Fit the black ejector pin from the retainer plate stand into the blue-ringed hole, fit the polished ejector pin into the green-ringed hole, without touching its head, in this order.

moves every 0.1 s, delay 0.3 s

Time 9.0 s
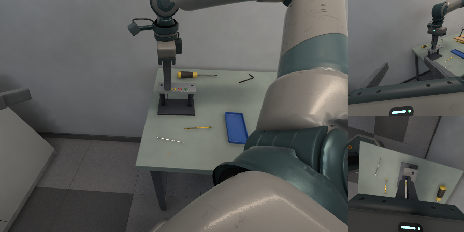C548 R494592367500600500495500600005e579516369 L410553321535537586593501462128e348577206

R501500499500500500515
hold
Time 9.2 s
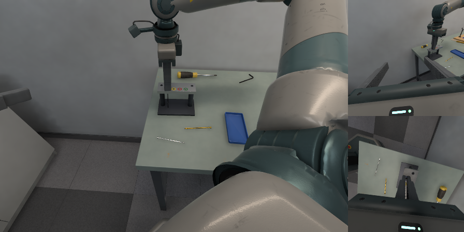C548 R494593367500600500495500600005e579515369 L410553321535537586593501462128e348577206

hold
hold
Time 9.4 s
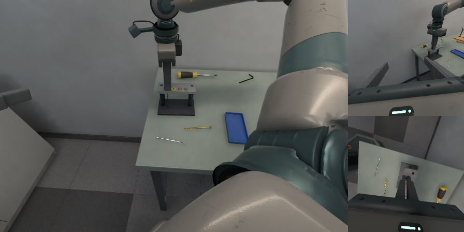C548 R494593367500600500495500600005e579515369 L410553321535537586593501462128e348577206

hold
R500500499
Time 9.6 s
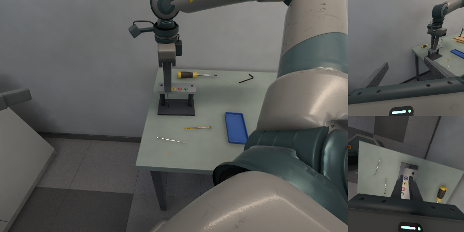C548 R494593367500600500495500600020e579515369 L410553321535537586593501462128e348577206

hold
hold
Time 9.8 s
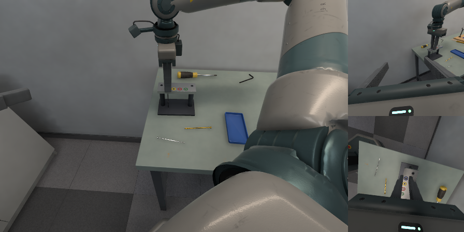C548 R494593367500600500495500600020e579515368 L410553321535537586593501462128e348577206

R504489496500500504500 L513508502498507504490
R509479493499500509500 L525517505495514507475
R519475488499500517500e559522479 L539525508492521510500
R527481483498499524500e576543470 L546529508491525512485
R528488481498499527500e582560464 L547530508492526512500
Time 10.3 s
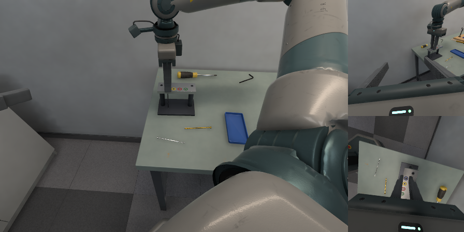C548 R495591367498600500495500600020e584516367 L412555322538539584591503458105e348577209

R526492481498499526500 L544529507493525511500
R522494482498499525497 L541527507493525509485
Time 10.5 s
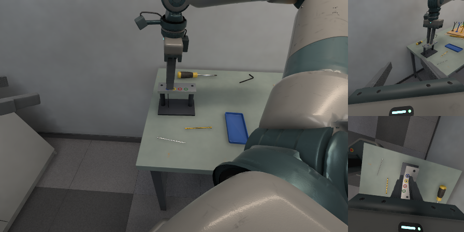C548 R499587365487599499495500600020e597522362 L419559323546545577584506446090e349576217

R520496483498499524500 L539527506494525508500
R520497484498500525500 L540527506494526507485
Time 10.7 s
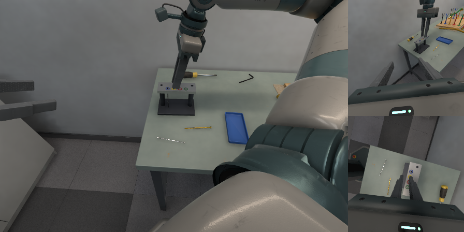C548 R502585362474597499494500600020e604528358 L425563324552551569576508436088e350576221

R522497483498500526500e526602447 L542528506494527506500
R524497482498499528496e522595435 L545529507494529506491
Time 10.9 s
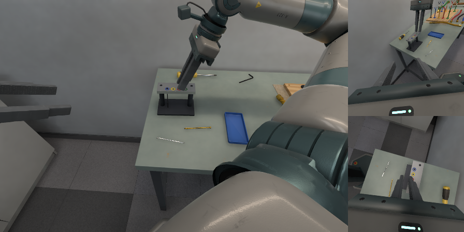C548 R506584359459591498494500600017e615544352 L433569326558557558565510425073e352576229

R523496483498499526500e516579434 L548532508495531505500
R520496486498500522500 L551534508496532504496
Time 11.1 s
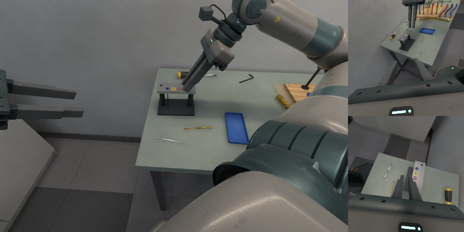C548 R510584356446584497494500600017e622563344 L440574327564561546552509415058e355577237

R513497490499500514500 L552536509496531502500
L552536509496528500500
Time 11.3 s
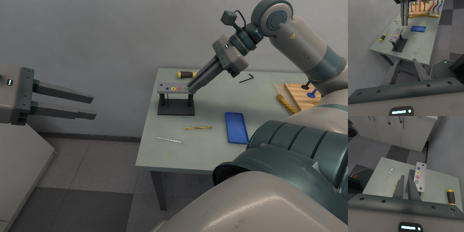C548 R514583353432573496493500600013e626581333 L448579328569565532536507407049e360577246

L546533507497523500500
L537531504498518499500
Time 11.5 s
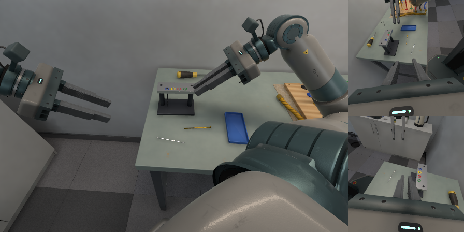C548 R518583351420560495494500600013e628597318 L459586331572568512512505401045e371580262

R500499498500500500500 L526527500499512500500
L518525497499508500500
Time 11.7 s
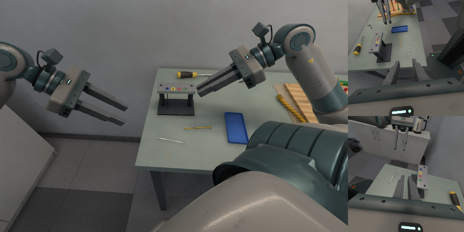C548 R519583350418557495493500600013e627599317 L466591332573568500498503400045e375581266

L511517497
L505509498
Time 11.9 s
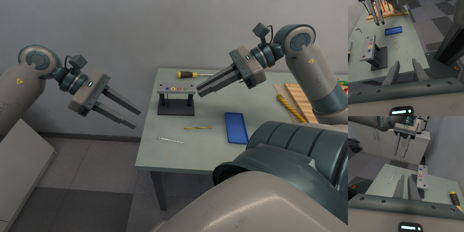C548 R519583350418558495493500600013e627599317 L474598333573567488483501401045e385584274

hold
hold
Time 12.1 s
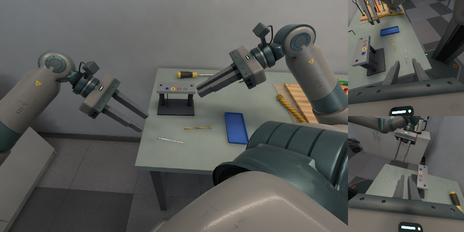C548 R519583350418557495493500600013e627599317 L477602333572567485480500402045e386585274

hold
hold
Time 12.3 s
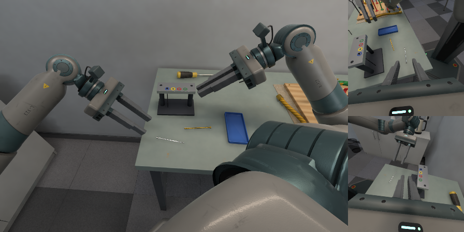C548 R519583350418557495493500600013e627599317 L478604333572567484478500402045e387587275

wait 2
L499498498
hold
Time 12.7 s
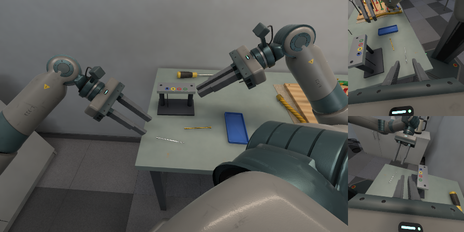C548 R519583350418557495493500600013e627599317 L478604333572568484479500402045e387587275

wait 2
L512507497500500500487
L523515495500500500475
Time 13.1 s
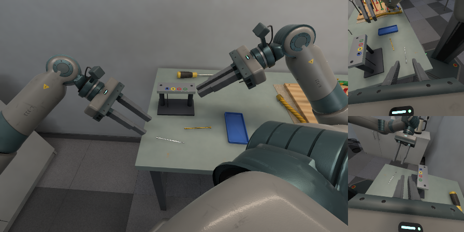C548 R519583350418557495493500600013e627599317 L478604332572568484479500402045e387587275

L532522493
L531523494
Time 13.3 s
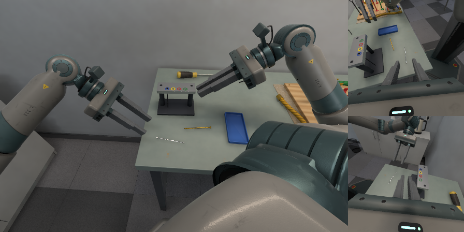C548 R519583350418557495493500600013e627599317 L478604332572568484479500402045e387587275

L524523495
L516521496
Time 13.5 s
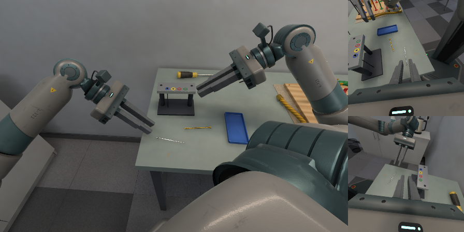C548 R519583350418557495493500600013e628599317 L483607332572567484479500402020e389588275

L509518497
L504514498
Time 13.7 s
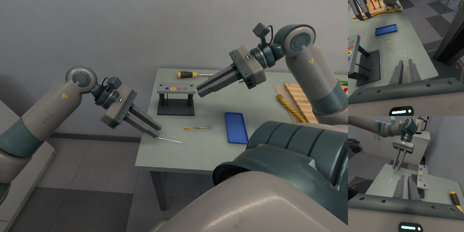C548 R519583350418557495493500600013e627599317 L488612331572568484479500402020e391591276

L501508498
hold
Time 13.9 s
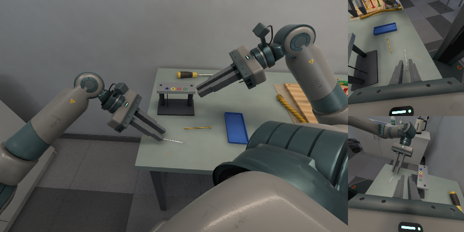C548 R519583350418557495493500600013e627599317 L491616330572567484479500402020e393595276

hold
L500501499500501500480
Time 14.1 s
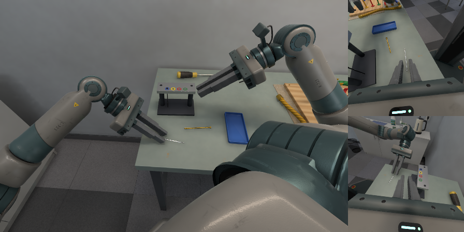C548 R519583350418557495493500600013e627599317 L491618330572567484479500402020e394596275

hold
hold
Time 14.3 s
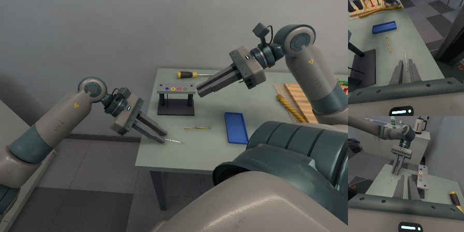C548 R519583350418557495493500600013e627599317 L491618330572567484479500402020e394596275

hold
L500497499
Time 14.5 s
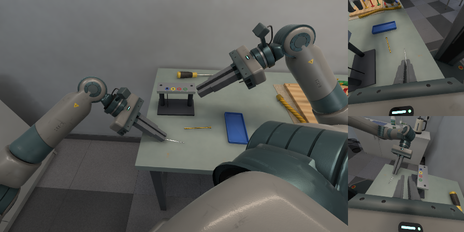C548 R519583350418557495493500600013e627599317 L491618330572567484478500402002e394596275

L500491499
L500487498
L500489498
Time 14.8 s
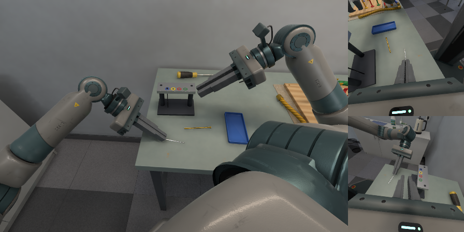C548 R519583350418557495493500600013e627599317 L491618330572567483478500403002e394596276

hold
hold
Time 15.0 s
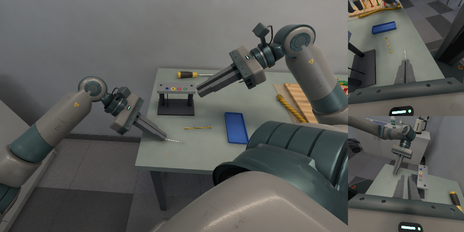C548 R519583350418557495493500600013e627599317 L491617330572567483478500403002e394595276

hold
hold
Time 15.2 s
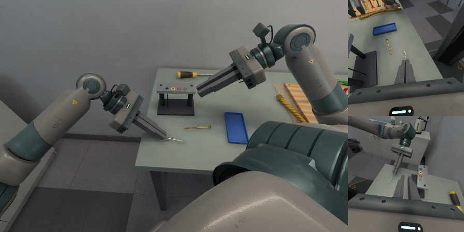C548 R519583350418557495493500600013e627599317 L491615330572567484478500402002e394594276

L500498499
L500496499
Re500497496 L500493499e501496500
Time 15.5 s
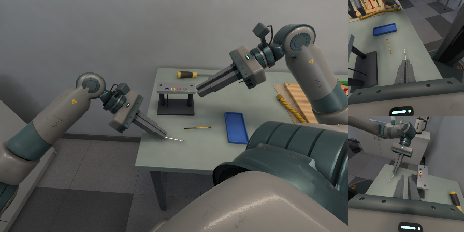C548 R519583350418557495493500600013e627599317 L491615330572567483478500403002e394594276

Re500495494 L500490499e501492500
Re500494492 L500488499e501489500
R500500499e499495491 L500486499e501487500
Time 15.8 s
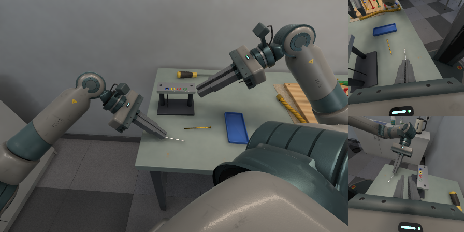C548 R519583350418557495493500600013e627599317 L491615330572567483478500403002e394594276

Re499494490 L500484499e501485500
Re499492489 L500481499e501482500
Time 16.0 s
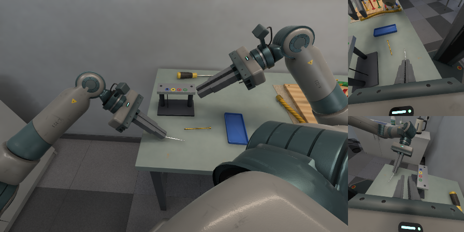C548 R519584350418557495493500600013e628599316 L491615330572567483478500402002e394594276

R500500498500500500500e499491487 L500480498e500480500
Re498490486 L500478498e500478500
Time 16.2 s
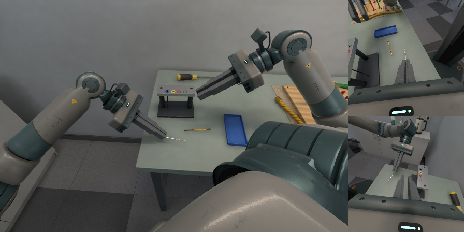C548 R519586350418557495493500600013e627601315 L491615330572567484478500403002e394594276

Re498489486 L500476499e501477500
R500499499e498488486 L500474499e501476500
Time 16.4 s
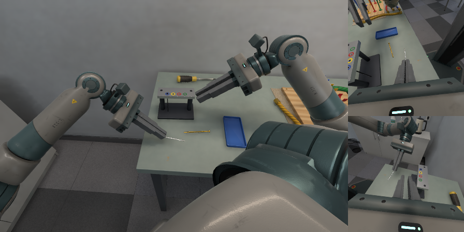C548 R519590350418557495493500600013e627603313 L491615330572567483478500402002e394594276

Re497488486 L500473499e501475501
Re497487485 L500473499e500474501
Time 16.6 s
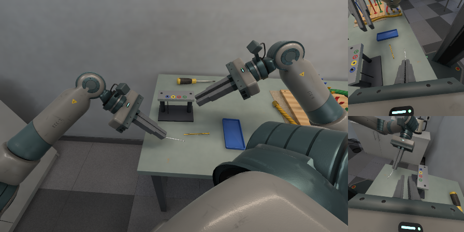C548 R519593350418557494493500600013e627605310 L491615330572567484478500402002e394594276

Re497487485 L500472499e500474501
Re497486486 L500472498e501474501
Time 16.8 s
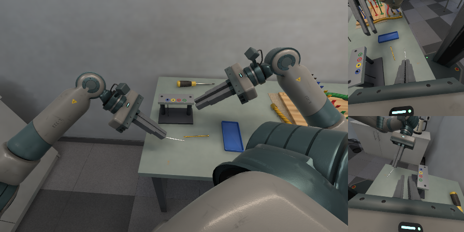C548 R519598350418557494493500600013e627607307 L491615330572567484478500402002e394594276

Re497486486 L500471498e501474501
Re496486486 L500472498e501474501
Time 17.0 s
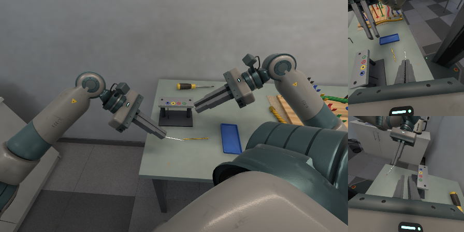C548 R519602350418557494493500600013e626609305 L491614330572567484478500402002e394594276

Re496485486 L500472499e501474501
Re496485487 L500473499e501474501
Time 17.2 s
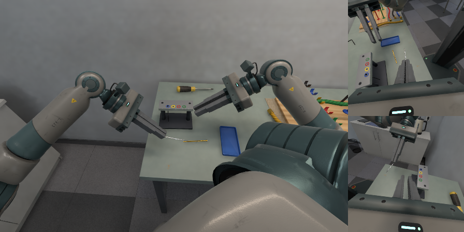C548 R519607350418557494493500600013e626612302 L491614330572567484478500402002e394594276

Re496484488 L500474499e501475500
Re496484488 L500475499e501476500
